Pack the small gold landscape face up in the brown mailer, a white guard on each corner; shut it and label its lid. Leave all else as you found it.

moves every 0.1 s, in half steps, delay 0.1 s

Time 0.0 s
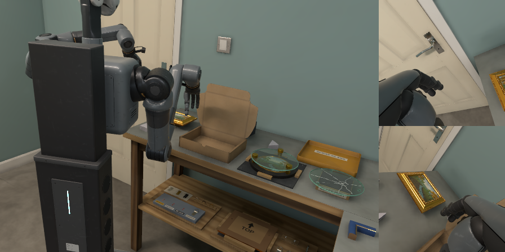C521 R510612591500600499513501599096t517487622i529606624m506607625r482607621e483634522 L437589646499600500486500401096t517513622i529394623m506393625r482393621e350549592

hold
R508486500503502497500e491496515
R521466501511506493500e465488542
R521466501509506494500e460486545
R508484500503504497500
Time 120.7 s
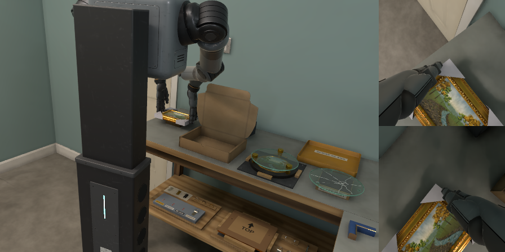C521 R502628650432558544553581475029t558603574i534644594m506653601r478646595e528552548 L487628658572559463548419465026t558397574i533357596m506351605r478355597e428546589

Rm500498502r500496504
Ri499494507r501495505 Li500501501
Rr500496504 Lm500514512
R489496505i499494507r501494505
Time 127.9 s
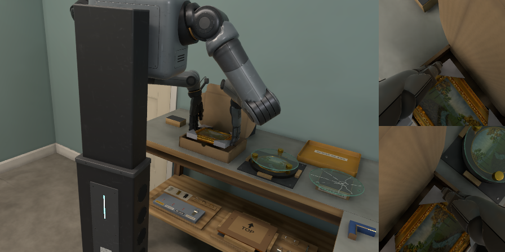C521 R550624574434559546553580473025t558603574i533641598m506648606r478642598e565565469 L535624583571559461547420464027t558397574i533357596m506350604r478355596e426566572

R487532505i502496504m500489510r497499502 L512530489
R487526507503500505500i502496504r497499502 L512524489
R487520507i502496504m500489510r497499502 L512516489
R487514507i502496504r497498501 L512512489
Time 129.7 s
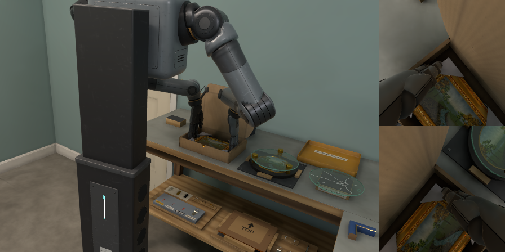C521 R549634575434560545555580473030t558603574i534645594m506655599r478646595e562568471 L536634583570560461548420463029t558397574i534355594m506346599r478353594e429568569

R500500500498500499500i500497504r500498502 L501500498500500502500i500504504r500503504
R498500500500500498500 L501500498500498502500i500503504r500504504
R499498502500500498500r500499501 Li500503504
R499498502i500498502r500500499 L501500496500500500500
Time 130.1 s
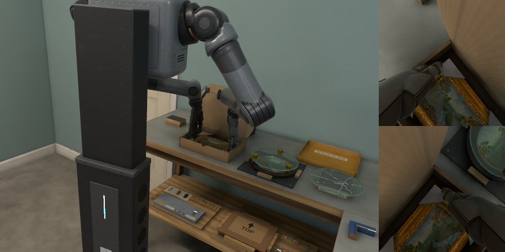C521 R549635575435562544556578472028t558603574i533643597m506653601r478643598e562568471 L536634583569563463550422462028t558397574i533357596m506347602r478355596e430567569

R499498502500500498500
R499498502r500501498 L501500498500500500500r500503504
Ri500499500r500501498
R500500502500502498500r500501497 L501500498500500500500m500499498r500502503
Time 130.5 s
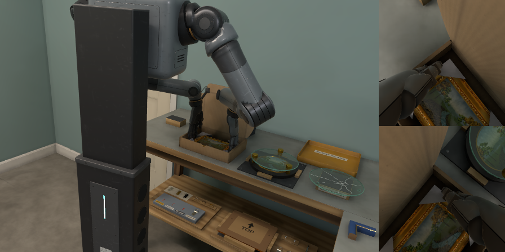C521 R549635574436563544557577471027t558603574i533642597m506652602r478643599e562568471 L535635583568563463551423462027t558397574i533358597m506348603r478356597e430567569

Rr500501497 L501500498500500502500i500502502
Rm500501499r500501496 Lr500502502
R502498500i500500501r500502495 L498498500r500501501
R501492498i500500501r500502495 L496492501i500501501m500498497r500501501
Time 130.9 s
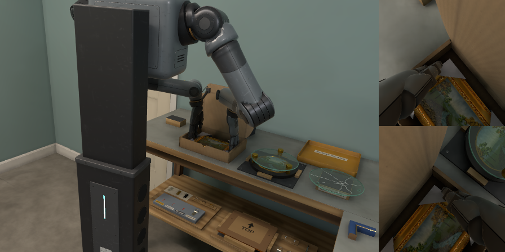C521 R549635575437564544557576471027t558603574i533642596m506652602r478644597e562568472 L536635583567564463552424461027t558397574i533358597m506348602r478357598e431567569

R501480498i500499502m500502498r500501497 L496480501
R501464498m500501499r500504494 L496464501m500497497e489492515
R501448496i500498502r500501498 L496448501r500501500
R502438491m500499501r500501499e520484489 L492438500i500499499
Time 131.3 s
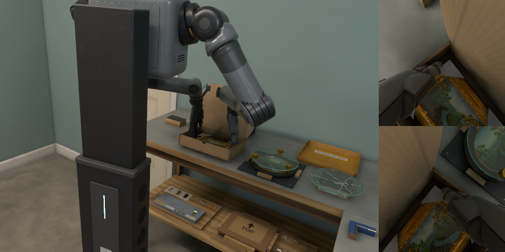C521 R549631575437564544557577471028t558603574i533643597m506654600r478644595e562568471 L536631582568564463552423462026t558397574i533359598m506349603r478357599e429567570

R504434484i500501499r500500501 L487434499r500500499
R511436470r500502499 L468436498r500498498
R522444449r500500501 L443444496i500499499m500501501
R529450435r500499503 L429450496e428494508
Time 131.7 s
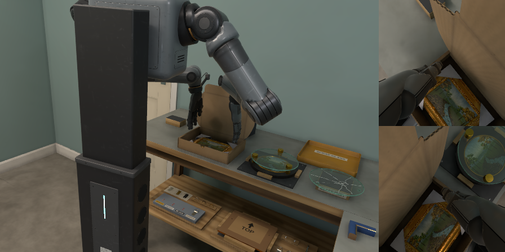C521 R551617571437564544557576470028t558603574i533643597m506653601r478646594e566564467 L532617583567564464552424462028t558397574i533358597m506346600r478357598e424566573

R526452431500498500500r500498504 L427452496
R522460443 L437462497
R517472461 L456474499
R511486479 L477486500
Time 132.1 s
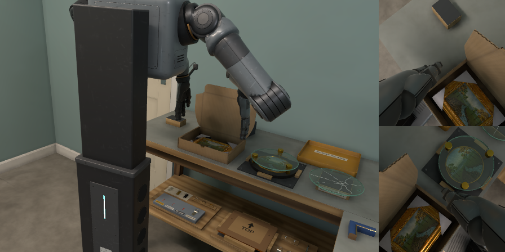C521 R556607557437564544558576471028t558603574i533643597m506653601r478645597e567556453 L517607582568564464552424461028t558397574i533357596m506347601r478356597e410564574

L492494502
R502500500
hold
hold
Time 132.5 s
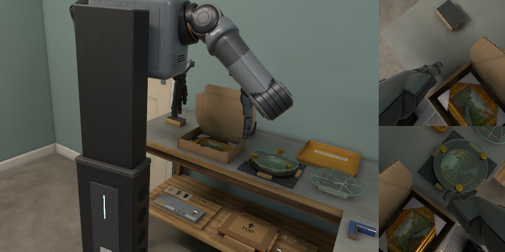C521 R558605555437564544558576471028t558603574i533643597m506653601r478644597e566554450 L514605582567564464552424462028t558397574i533357596m506347601r478356597e407564574

Lt504503501i500502502m500501501
Lt519521513i499511511m500508507r500502503
Lt520550532i498520519m500522517r501511511
Lt497578545i497529522m500529518r502521518
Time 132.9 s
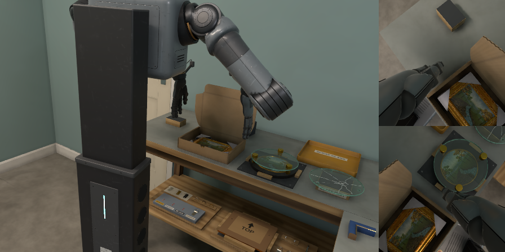C521 R558605555437564544558576471028t558603574i533643597m506653601r478644597e566554450 L514605582567564463552424462030t564401576i533360600m506349603r478356597e407564574

Lt453591538i498522514m500535515r503531519
Lt445569520i498518509m500525508r502520511
Lt456541503m500515504r501515506
Lt479518496r501508503
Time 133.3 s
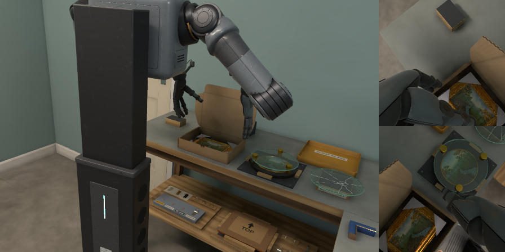C521 R558605555437564544558576471028t558603574i533643597m506653601r478644597e566554450 L514605582567564463552424462089t539495625i529391622m506388623r481386618e407564574

Lt490508497m500502500
Rt504497502i500498503m500499501
Rt519479513i499489511m500493507r500497503 Lt498501500
Rt521451531i498481517m500480515r501490509
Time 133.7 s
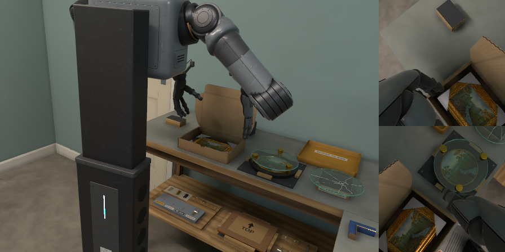C521 R558605555437564544558576471028t559603574i533643597m506653602r478644597e566554450 L514605582567564463552424462096t518513622i529398625m506393625r482393621e407564574

Rt498423544i497473520m500464520r502477518
Rt454410538i497474516m500464515r503476516
Rt440428520m500476508r503474514
Ri499491504m500489502r502483507
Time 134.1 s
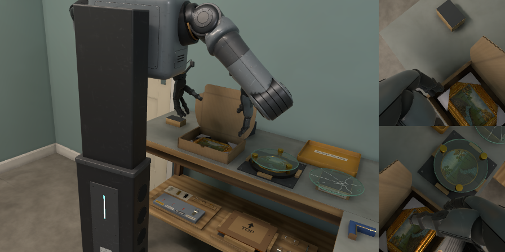C521 R558605555437564544558576471071t564530619i530616619m506619622r480624614e566554450 L514605582567564463552424462096t517513622i529398625m506393624r482393621e407564574

Rt479482497m500496501
Rt492493498
R509494502502496500500t497505501i499492502m500494500r501494500 L502496500503504497500t500496501i500503500m500506500r500505500
R526484504506488499500t498505501 L504486501506510492500i500503500
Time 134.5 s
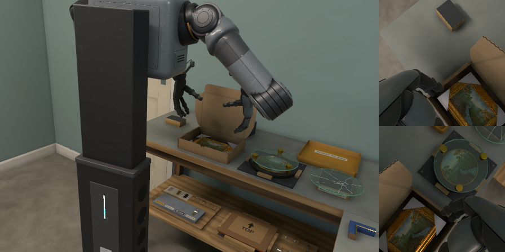C521 R558605555437564544558576471096t519488622i529607623m506608625r482607621e566554450 L514605582567564463552424462096t517513622i529398625m506393624r482393621e407564574

R543472506510476498500m500495500r501494500 L508472506509520487500m500506500
R556460508516464498500t500503500m500499500r500496500 L513458509512530482500t499496501i500497499m500501500r500504500
R562452515524456496500t500504501i500498500 L517446510517538477500t499494501
R558446518530448494500t500501500i500499500m500497500 L520434513522546472500t500497500m500502500r500501500e480470526
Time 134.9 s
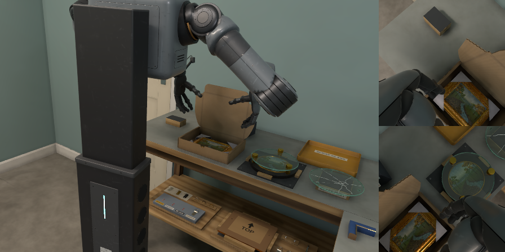C521 R566599556431562537562577487090t517494623i528599625m506602625r483600621e570551450 L516599582567561458538422450090t517508623i528405627m506399624r483399621e405562575

R548446519533444492500 L517430518527550470500t500498500i501494498m500502500r500501500
R538448521536444489500i500501500 L514430521531550469500t500499500i501495498
R528454520537446484500 L510436522534550473500t500501500i500498499
R520458520539450482500 L509442527537548474500i500497499
